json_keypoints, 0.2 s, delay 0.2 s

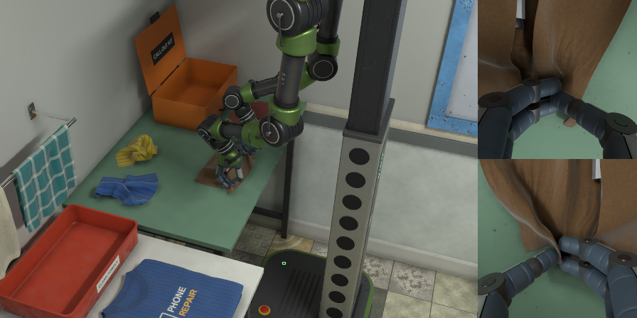R 320 -129 14, 3 0 -100, 100 0 3, 0, tips 0 -7 141, 12 10 144, -12 9 144. L 322 78 15, 3 0 -100, -100 0 -3, 0, tips 0 2 139, 12 -5 143, -12 -5 143. Base. Camera -278 1647 1401, 27 -75 -60, -94 -34 1
{"right": {"points": [317.0, -129.6, 134.3, 310.2, -129.4, 14.1, 330.1, -129.3, 14.6], "thumb": [0.0, -7.0, 140.8], "index": [11.5, 9.9, 144.2], "middle": [-11.5, 9.0, 143.9]}, "left": {"points": [318.5, 77.8, 134.6, 311.8, 77.7, 14.4, 331.8, 77.6, 14.9], "thumb": [0.0, 2.0, 139.4], "index": [11.5, -4.9, 142.9], "middle": [-11.5, -4.9, 143.1]}, "base": [0.0, 0.0, 0.000]}

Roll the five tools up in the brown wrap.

{"right": {"points": [322.5, -130.1, 134.0, 315.4, -129.9, 13.8, 336.0, -129.9, 14.3], "thumb": [0.0, 9.3, 133.0], "index": [11.5, -5.0, 138.3], "middle": [-11.5, -5.0, 137.9]}, "left": {"points": [322.0, 77.4, 134.0, 315.3, 77.2, 13.7, 335.3, 77.2, 14.3], "thumb": [0.0, -11.5, 132.9], "index": [11.5, 8.7, 137.4], "middle": [-11.5, 8.7, 137.6]}, "base": [0.1, 0.0, 0.000]}
